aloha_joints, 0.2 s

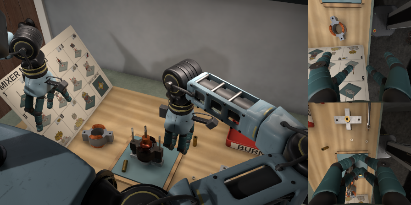R joints 97 57 -93 120 -85 90 66, 409 -194 185, 0 0 -100, -100 6 0, 0, tips 18 -6 131, 19 7 131, -19 6 132, -19 -6 132. L joints 103 59 -94 123 -81 92 -119, 392 194 211, 0 -1 -100, -100 6 0, 112, tips 19 64 132, 19 -71 129, -19 -24 131, -19 24 131. Torso joints 754. Base. Camera -116 -324 780, 72 27 -64, 34 -94 -1
[1.794, 1.030, -1.644, 2.150, -1.406, 1.599, -2.080, 1.00, 0.019, 0.064, 0.132, 0.019, -0.071, 0.129, -0.019, -0.024, 0.131, -0.019, 0.024, 0.131, 1.696, 1.001, -1.630, 2.095, -1.491, 1.575, 1.157, 0.00, 0.018, -0.006, 0.131, 0.019, 0.007, 0.131, -0.019, 0.006, 0.132, -0.019, -0.006, 0.132, 0.754, 0.000, 0.000, 0.000]

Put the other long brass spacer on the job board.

[1.794, 1.031, -1.644, 2.150, -1.406, 1.599, -2.081, 1.00, 0.019, 0.064, 0.131, 0.019, -0.071, 0.129, -0.019, -0.024, 0.132, -0.019, 0.024, 0.131, 1.695, 0.985, -1.630, 2.102, -1.490, 1.573, 1.231, 0.00, 0.018, -0.004, 0.130, 0.019, 0.003, 0.129, -0.019, 0.001, 0.129, -0.019, -0.001, 0.129, 0.754, 0.000, 0.000, 0.000]
